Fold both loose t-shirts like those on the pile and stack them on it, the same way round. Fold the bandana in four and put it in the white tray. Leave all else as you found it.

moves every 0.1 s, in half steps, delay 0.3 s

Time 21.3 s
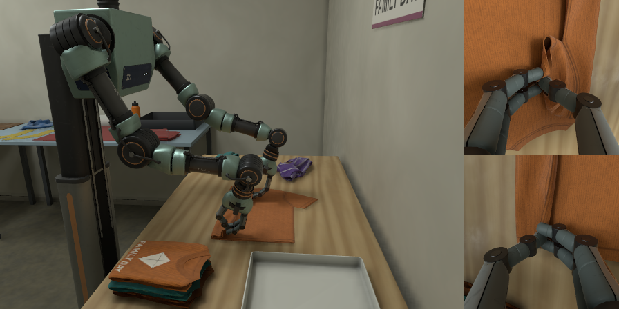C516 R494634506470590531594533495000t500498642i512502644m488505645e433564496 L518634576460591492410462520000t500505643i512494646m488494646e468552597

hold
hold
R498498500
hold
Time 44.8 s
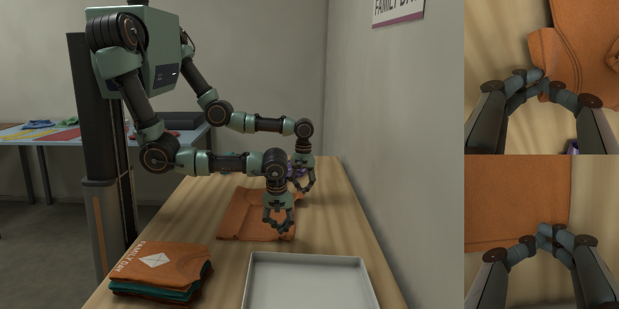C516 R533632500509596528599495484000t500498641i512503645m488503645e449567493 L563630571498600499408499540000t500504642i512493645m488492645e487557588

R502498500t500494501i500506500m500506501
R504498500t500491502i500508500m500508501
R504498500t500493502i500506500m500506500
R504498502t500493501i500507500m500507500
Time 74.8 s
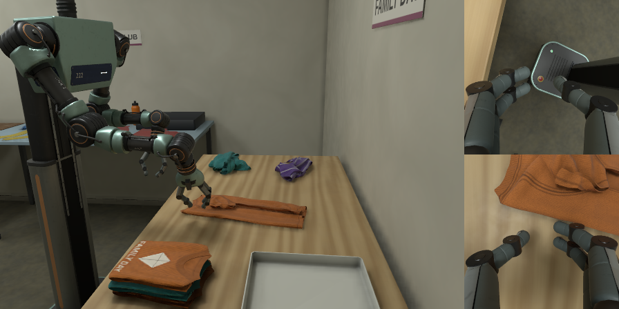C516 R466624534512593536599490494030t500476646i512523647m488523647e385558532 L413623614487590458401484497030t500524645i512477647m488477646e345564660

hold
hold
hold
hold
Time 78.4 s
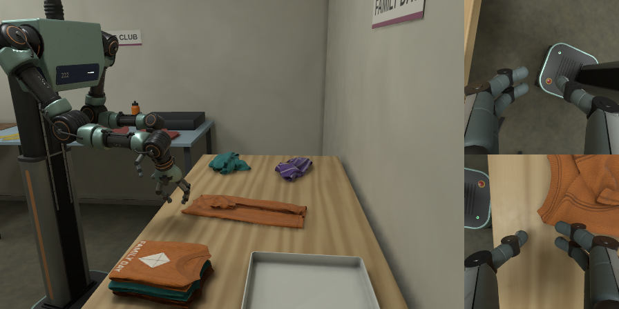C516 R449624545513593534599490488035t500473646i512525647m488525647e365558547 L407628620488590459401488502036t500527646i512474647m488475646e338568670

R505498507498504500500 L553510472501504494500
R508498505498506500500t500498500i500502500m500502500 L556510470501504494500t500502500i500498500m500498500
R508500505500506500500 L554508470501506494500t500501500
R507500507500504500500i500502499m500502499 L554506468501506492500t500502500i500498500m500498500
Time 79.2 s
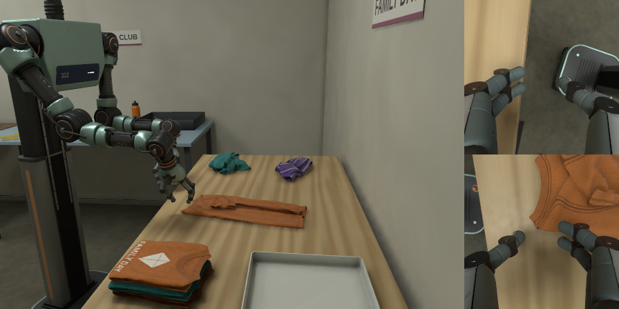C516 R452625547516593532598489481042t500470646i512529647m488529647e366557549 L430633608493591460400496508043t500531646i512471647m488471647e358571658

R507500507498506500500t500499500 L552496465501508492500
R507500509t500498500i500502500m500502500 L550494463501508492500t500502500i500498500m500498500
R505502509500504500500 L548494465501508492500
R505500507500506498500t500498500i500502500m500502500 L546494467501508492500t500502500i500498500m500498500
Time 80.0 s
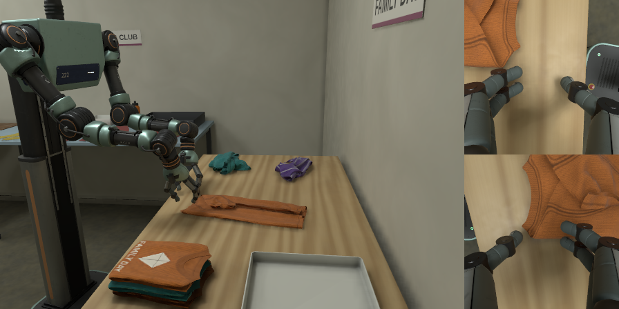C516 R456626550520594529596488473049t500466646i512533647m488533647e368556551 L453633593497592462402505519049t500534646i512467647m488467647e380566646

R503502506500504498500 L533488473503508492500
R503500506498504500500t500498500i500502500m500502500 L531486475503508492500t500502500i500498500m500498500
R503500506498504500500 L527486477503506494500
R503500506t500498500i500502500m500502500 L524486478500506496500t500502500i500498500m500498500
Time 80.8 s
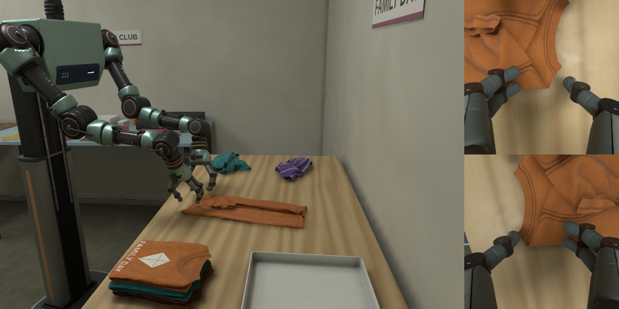C516 R458627552522594527594487469056t500463646i512536646m488536647e369555553 L467628582500594465405512530056t500537645i512464647m488464646e396557638

R498498502
L498498502
R498500502 L498500502
R496510500 L500512504
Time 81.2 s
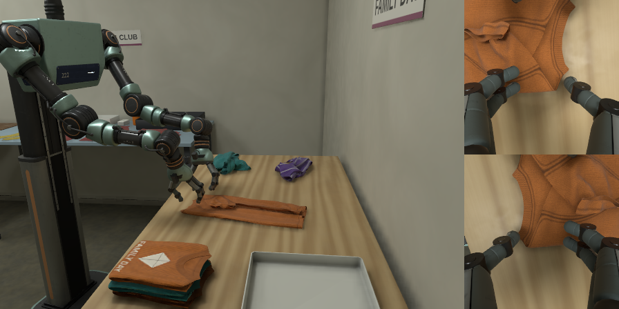C516 R459627553522594527594487468057t500462646i512536646m488537647e369555553 L469627580501594465406513532057t500538645i512464647m488464646e399554636

R494520499500502498500 L499522506
R494524499 L499526508
R494522499 L499522506500500498500
R496518500 L499518506
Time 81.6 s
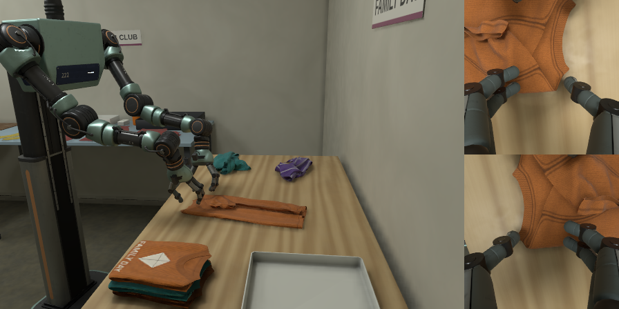C516 R459628553522594527594487468057t500462646i512536646m488537647e370555553 L469628580501594465406513532057t500538645i512464647m488464646e399554636

R496516500 L498514504
R498512500 L498512502
R496510500 L498508502
R498506500 L498506502
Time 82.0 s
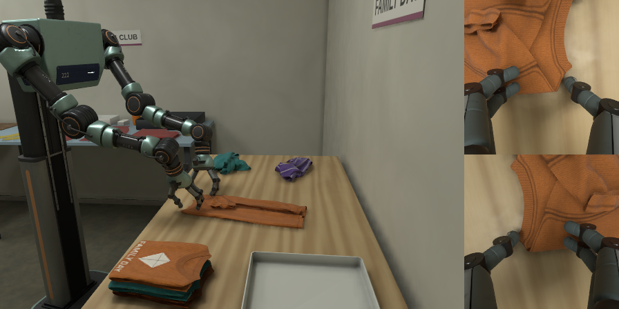C516 R458634553523594527594487467057t500462646i512536646m488537647e370555552 L470634582502594465406514532057t500538645i512464647m488464646e401553637

R498504502 L496504502
R498502502
R498504502 L498504502i500501500
R500504500t500506499i500496500m500496500 L500504500t500496500i500504500m500503500
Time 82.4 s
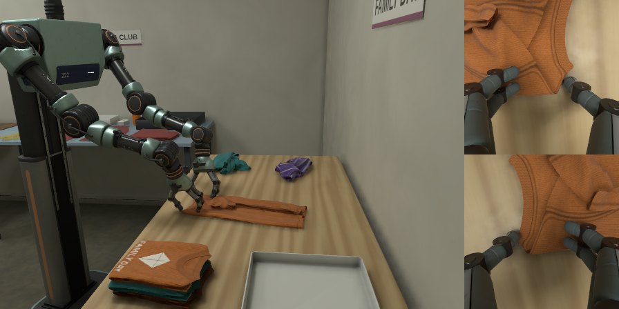C516 R458636553523594526594487467057t500462646i512536646m488537647e371554551 L470636582502594465406514532057t500538645i512464647m488464646e402553637

R502504500500500498500t500513498i500491499m500491499 L502504500500500498500t500491499i500507499m500507499
R504504498498500496500t500521495i500484497m500484497 L504504498t500482497i500513498m500513498
R504502498t500526492i500479495m500479495 L504504498498500496500t500480495i500515497m500515497
R502500498498500496500t500520494i500483496m500482496 L504502498498500496500t500476492i500519495m500520495
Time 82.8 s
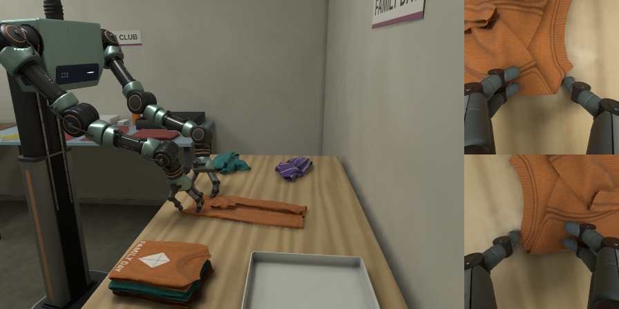C516 R458636553523594527594487467054t500464645i512535646m488535647e372553551 L470636582501594465406513532055t500537645i512465647m488464646e403552637

R502496500498500496500t500508499i500491499m500490499 L502498500498500496500t500485496i500514497m500515497
R500496500498500496500t500497504i500499502m500498502 L502496500498500496500t500495501i500506500m500508500
R502496500498500496500t500493505i500503503m500503503 L500496500498500496500t500504504i500500502m500501502
R502498498498500496500t500492504i500505502m500505502 L502496500498500496500t500507504i500496502m500497502
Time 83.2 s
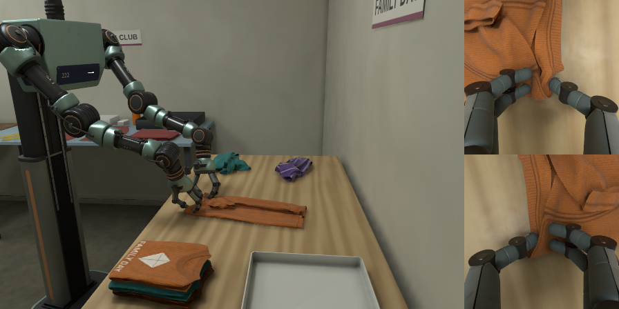C516 R460637552525593526593484468008t500490638i512515642m488515643e372553551 L471637581503594465407515532014t500513639i512483643m488481643e404552636

R504498498498500496500t500492503i500505502m500506502 L502498498498500496500t500509503i500494502m500494502
R502498498498500496500t500492503i500506502m500506502 L504498498499500494500t500509503i500493502m500493502
R502498498498500496500t500496502i500502502m500502502 L502498498499500494500t500505502i500497502m500496502
R502500500498500496500t500497502i500500501 L502500500i500498501m500497502
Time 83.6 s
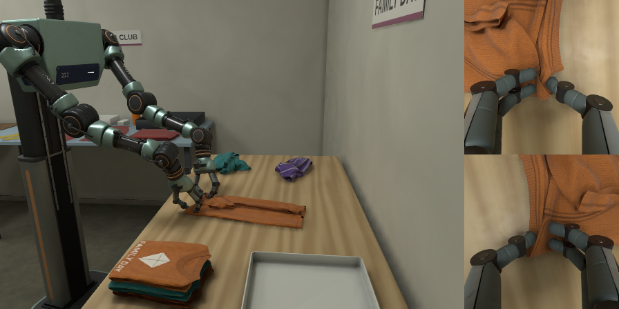C516 R460637552527593525593481468017t500484643i512517645m488517645e371554551 L472637581506593464407518532014t500515643i512484644m488485644e403552637

R502502500t500500501i500496500m500497500 L502502500t500496499i500504499m500504499
R502502500t500507498i500494498m500494498 L504502498t500487496i500511497m500511497
R504502498t500516494i500488495m500487495 L504502498t500479491i500517494m500517494
R504502496t500523490i500482493m500482493 L506498499t500480491i500517494m500517494
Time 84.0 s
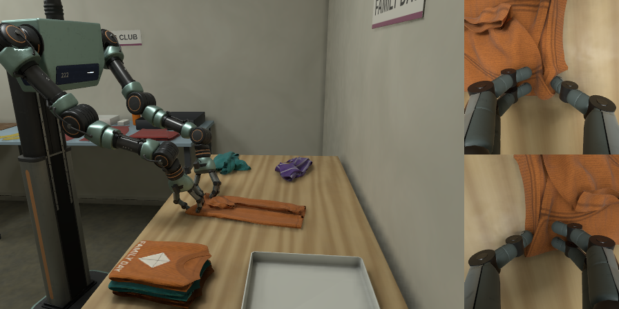C516 R462636551530592524592478468024t500480645i512521647m488520647e371554551 L473637580509593463408521532024t500520644i512479646m488479646e402553637

R504498498t500520491i500484494m500484494 L502498500t500490496i500509497m500510497
R502498500t500514493i500488496m500487495 L500498500t500496500i500504500m500506499
R502498500t500514493i500488496 L500498500t500493498i500506499m500508498
R502498498t500515493m500486495 L502500500t500490496i500509497m500510497
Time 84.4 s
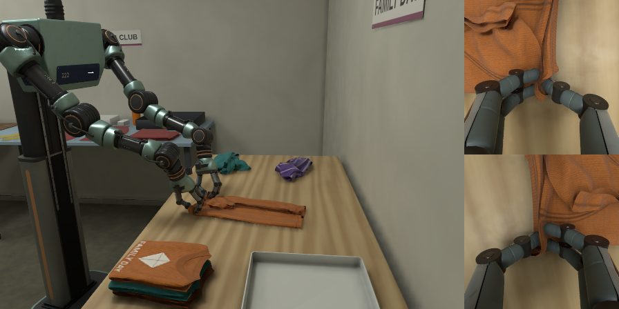C516 R463637551530592524592478468000t500493641i512510643m488510644e372553551 L475637580509593463408522532001t500507640i512491643m488489643e404551636

R502498498i500488495 L504500500t500487494i500512495m500513495
R502498498t500516492i500487495m500485494 Lt500484492i500513494m500515494
Li500513494
hold
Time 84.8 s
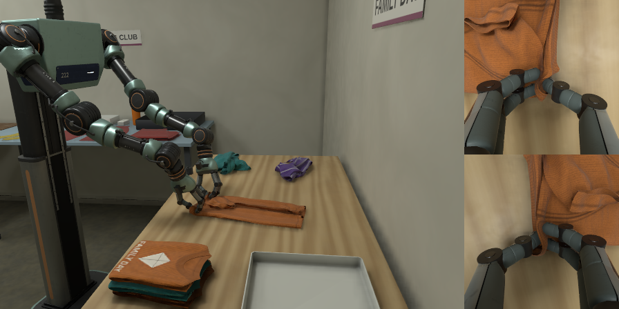C516 R463637551530592524592478468000t500493641i512509644m488510644e374552550 L475637580509593463408522532001t500508641i512491644m488489644e406550636

Rt500517491i500486494 Li500514494
Rm500484494 L498500502
Lt500484492
R502500498m500484493 L502500500
R506500497t500518490i500486493 L506502499
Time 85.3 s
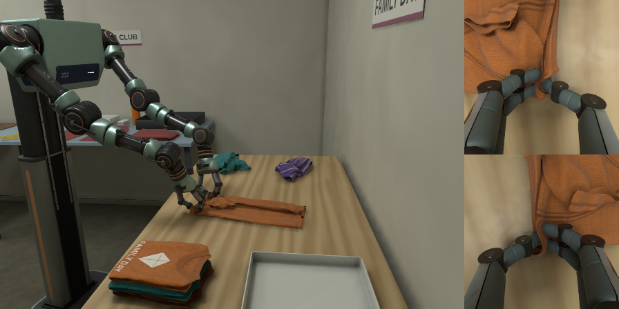C516 R464637551530592524592478468000t500493642i512509645m488510645e374551550 L476637579509593463408522532000t500507642i512491644m488490645e407549636

Rm500484492 Lm500516494
hold
Lm500516493
Lt500483491
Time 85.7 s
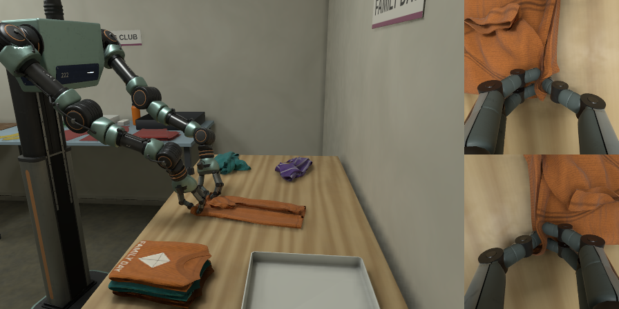C516 R465637550530592524592478468000t500493642i512509645m488510645e376550549 L477637579509593463408522532000t500507642i512491644m488490645e409547635

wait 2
R500490500504502500500 L498492502498498502500
R500482500506504499500 L500482502496496504500
R502476500508504499500 L500476502494496503500i500514494
R502474500506504501500 L500472500494496503500t500485493i500513495m500514494
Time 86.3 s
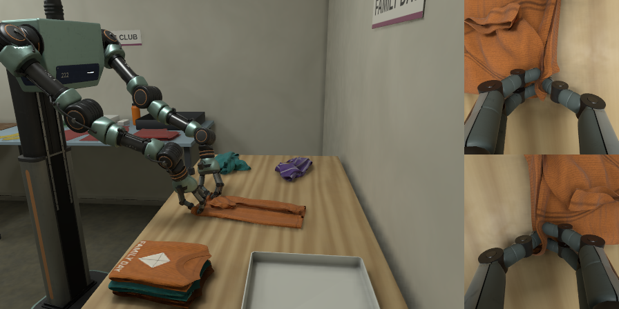C516 R465637550530592524592478468000t500493642i512509645m488510645e376549549 L477637579509593463408522532000t500507642i512491644m488490645e410546635

R504470498506504501500 L500472500494496503500t500491496i500508497m500510496
R502472500508504499500 L504472500494496503500t500495499i500504499m500506498
R502474498508504499500 L504474500493496505500t500495498i500505498
R504476496508504499500 L504476500493496505500t500494498m500507497
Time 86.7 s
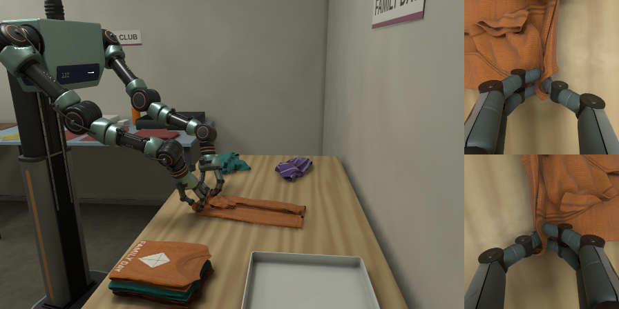C516 R466632550531591527591480464000t500493642i512509645m488510645e375551549 L478633579508591460406520528000t500507642i512491645m488490645e407549636

R504474496508502499500 L504474498494496503500i500506498m500508497
R504474496508502499500 L504476498494498503500
R504474496508500497500 L506474499492500503500
R506474497508500497500 L508474501492500503500t500493497
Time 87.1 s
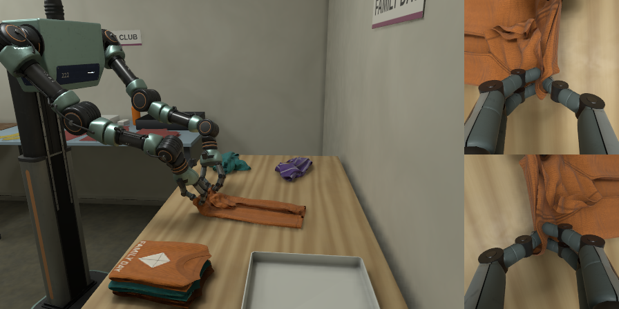C516 R468628549532589532590482460000t500493642i512509645m488510645e374551548 L479628578506589456405518525001t500508643i512491645m488489646e407549638

R508476497508500497500 L508474499490500503500
R508476497508500497500 L508474497490500503500
R508476497508500497500 L508476499492500501500
R509474495508500497500 L508476499492500501500
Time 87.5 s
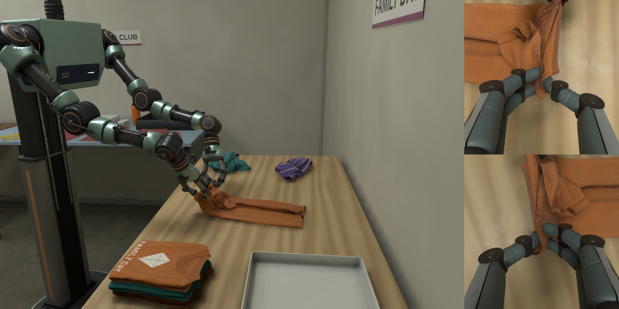C516 R469623549534587536590482459000t500493642i512509645m488510645e374551546 L481623578504587452404518523001t500508643i512491646m488489646e409549639

R509474495508500497500 L510476497492500503500
R508478497508500497500 L510476497492500503500
R504486498 L506484499
hold
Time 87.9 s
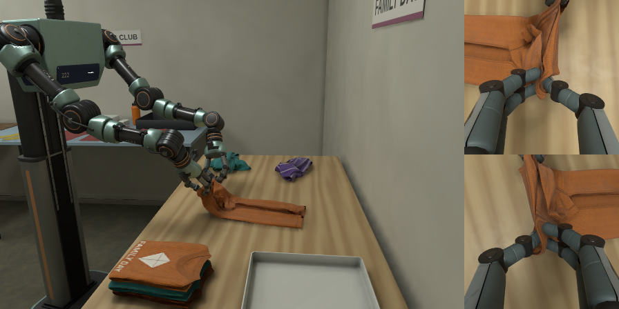C516 R472618548536583542589483458000t500493642i512509645m488510645e376549543 L483618577503584445404517522001t500508643i512491646m488489646e410548640

hold
hold
hold
L496496502
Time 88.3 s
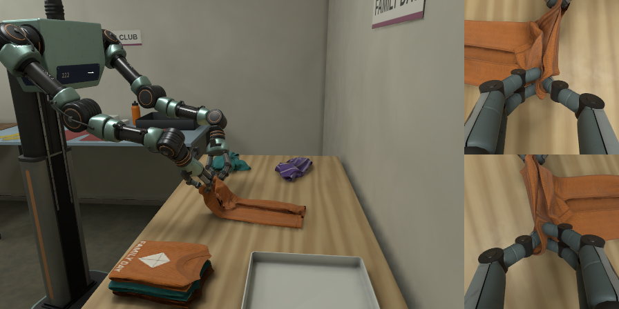C516 R473616547536582544589484457000t500493642i512509645m488510645e377547542 L485616576502582443404517521001t500508643i512491646m488489646e413546641

R496496502 L494496503
hold
L494498501
hold
hold
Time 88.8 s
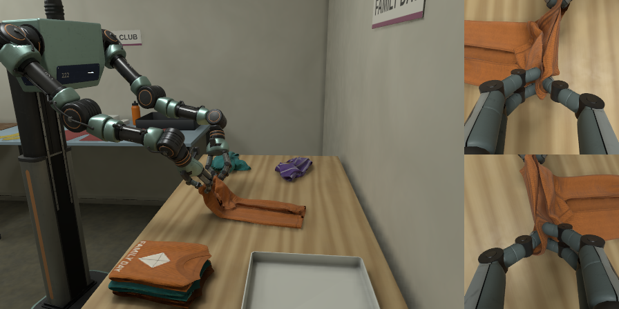C516 R473616547536582544589484457000t500493642i512509645m488510645e377548542 L485616577502582443404517521001t500508643i512491646m488489646e412547641

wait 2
B506500500
B516500500
B529500500
B539500501
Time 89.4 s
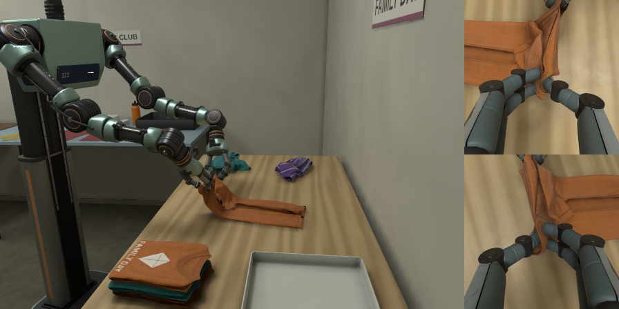C516 R473616547536582544589484457000t500493642i512509645m488510645e377548542 L484616577502582443404517521001t500508643i512491646m488489646e412547641

B547500501
B552500501
B556500500
B556500501
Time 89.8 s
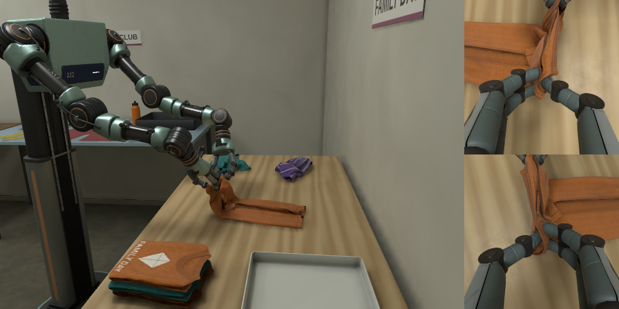C516 R482615544537582544589483457000t500493642i512509645m488510645e387547538 L493615574502582443404517521001t500508643i512491646m488489646e422546637

B555500501
B550500501
B543500500
B536500500
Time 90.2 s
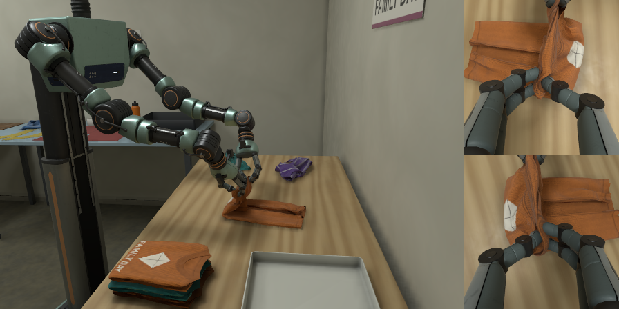C516 R504616537536582544589484457000t500493642i512509645m488510645e408548531 L516616566502582443404517521001t500508643i512491646m488489646e443547630

B526500500
B514500500
hold
R492494503
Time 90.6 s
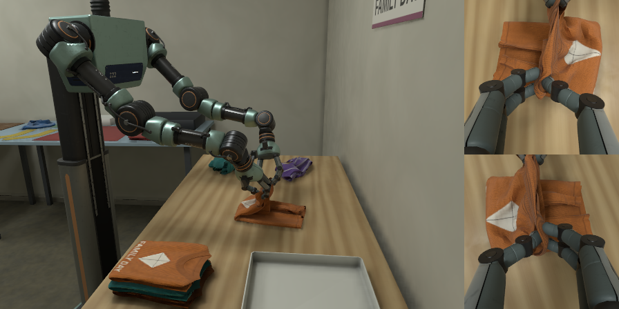C516 R521616531536582545589484458000t500493642i512509645m488510645e425548525 L532616561502582443404517521001t500508643i512491646m488489646e460547624

hold
hold
hold
hold
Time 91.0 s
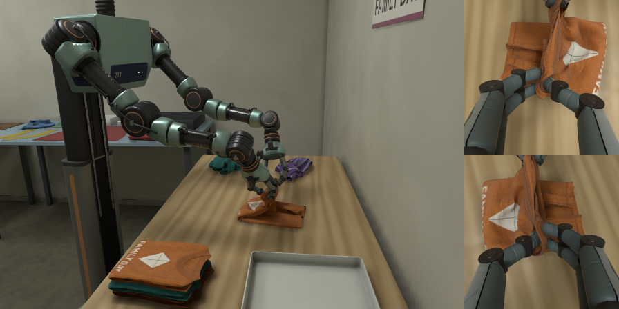C516 R526616530536582545589484458000t500493642i512509645m488510645e429548524 L537616559502582443404517521001t500508643i512491646m488489646e463548623

hold
hold
hold
hold
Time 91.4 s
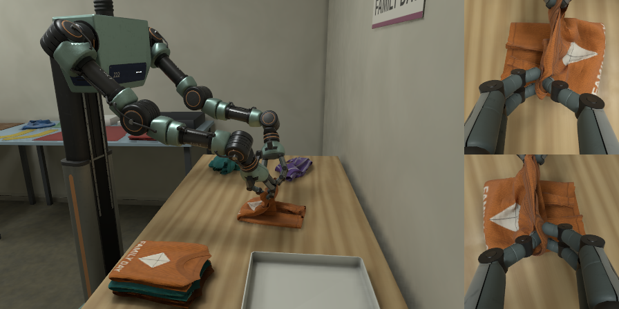C516 R525616530536582545589484458000t500493642i512509645m488510645e429548524 L537616559502582443404517521001t500508643i512491646m488489646e464547623

hold
hold
R496498502 L496496502 B501500500
R492496503 L492496503 B503500500
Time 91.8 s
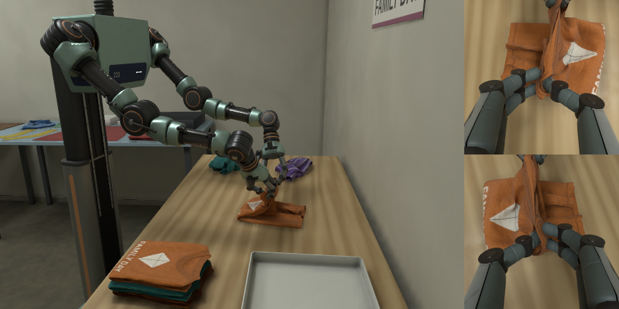C516 R525616530536582544589483458000t500493642i512509645m488510645e429548524 L536616559502582443404517521001t500508643i512491646m488489646e464547623

R487496505 L487498505 B504500500
R485498504 L487498505 B506500500
R483500506 L483498506 B507500500
R481498506 L479496506 B509500500
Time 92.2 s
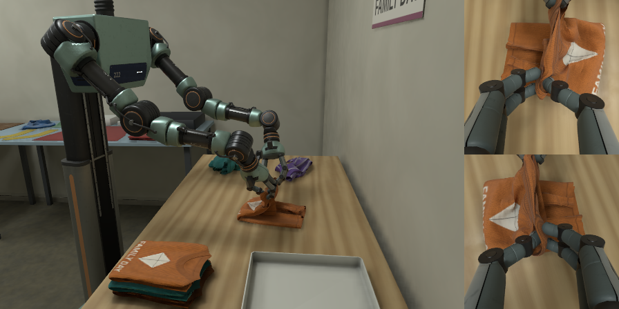C516 R525616530536582544589483458000t500493642i512509645m488510645e429549524 L536616559502582443404517521001t500508643i512491646m488489646e464548623

R479498508 L479498508 B510500500
R475496509 L475498507 B512500500
R473498509 L473498509 B513500500
R471498511 L473496509 B514500500
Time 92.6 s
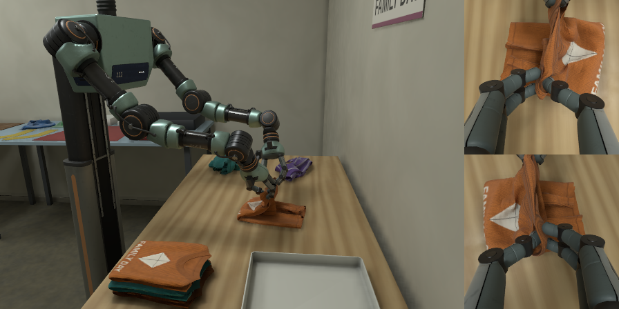C516 R525616530536582544589483458000t500493642i512509645m488510645e428552525 L536616560502582443404517521001t500508643i512491646m488489646e463551623

R471498511 L471498511 B515500500
R469498511 L467498511 B516500500
R467498511 L466498512 B516500500
R466498512 L466498512 B517500500
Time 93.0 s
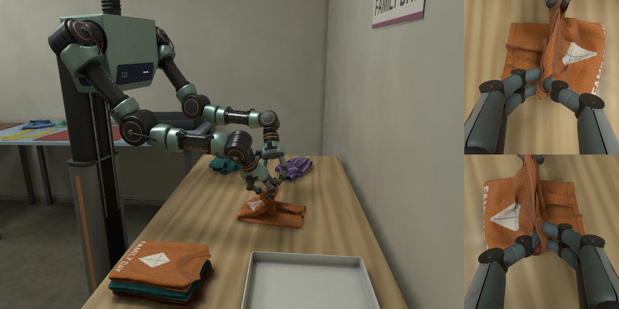C516 R525616530536582544589483458000t500493642i512509645m488510645e427556525 L536616559502582443404517521001t500508643i512491646m488489646e462556623

R466498512 L466498512 B517500500
R464498512 L464498512 B518500500
R467498511 L467500511 B517500500
R464498512 L464498512 B517500500
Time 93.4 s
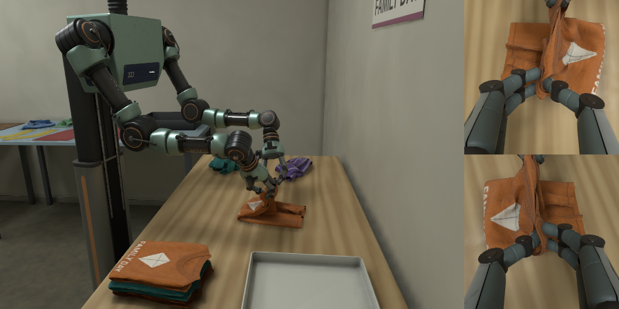C516 R525616530536582544589483458000t500493642i512509645m488510645e427561526 L536616559502582443404517521001t500508643i512491646m488489646e461560623

R467498511 L466498512 B517500500
R467498511 L469498511 B516500500
R469498511 L467498511 B516500500
R471498511 L471498511 B515500499
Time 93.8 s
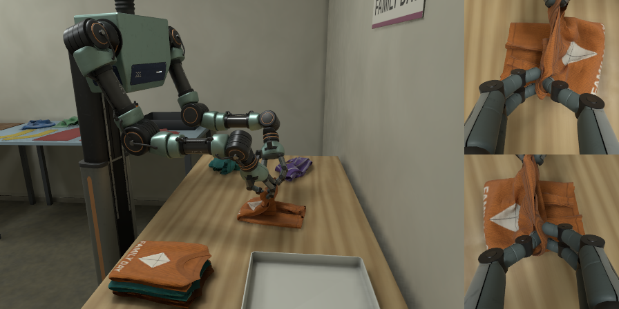C516 R525616530536582544589483458000t500493642i512509645m488510645e427564527 L536616559502582443404517521001t500508643i512491646m488489646e460564622

R473498511 L471498509 B515500499
R473500509 L475498507 B513500500
R475498509 L475498507 B512500501
R477498508 L477498510 B511500500
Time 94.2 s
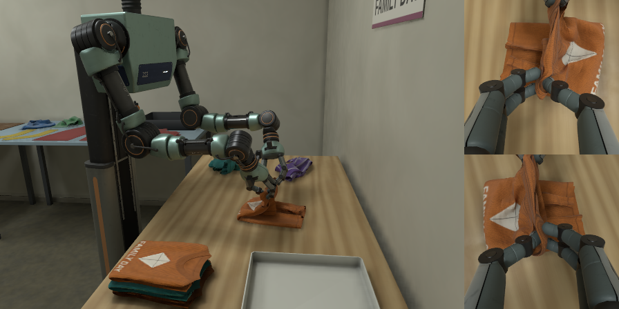C516 R525616530537582544589483458000t500493642i512509645m488510645e428567528 L536616559502582443404517521001t500508643i512491646m488489646e460566621

R479498508 L479496508 B510500500
R483498506 L483498506 B508500500
R487498505 L489498505 B506500500
R490498503 L489498505 B505500500
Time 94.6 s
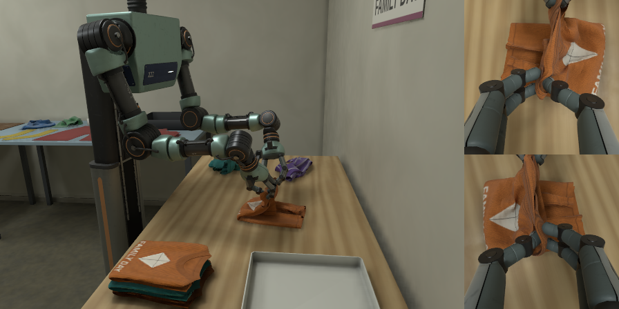C516 R525616530536582544589483458000t500493642i512509645m488510645e428568529 L536616559502582443404517521001t500508643i512491646m488489646e460568620

R492498503 L492498503
B502500500
hold
hold
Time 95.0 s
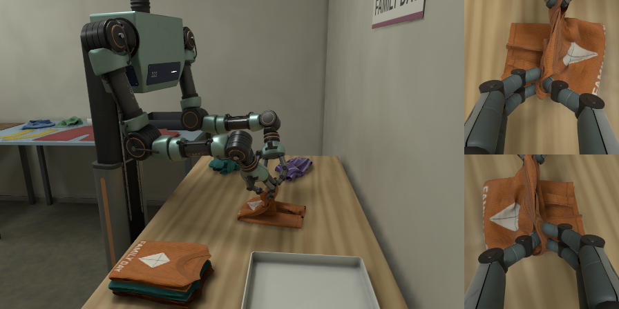C516 R525616530536582544589484458000t500493642i512509645m488510645e428568529 L537616559502582443404517521001t500508643i512491646m488489646e460568620

hold
hold
R504502498500498504500 L504500498504502502500
R510504497497496506500 L510504497506504505500
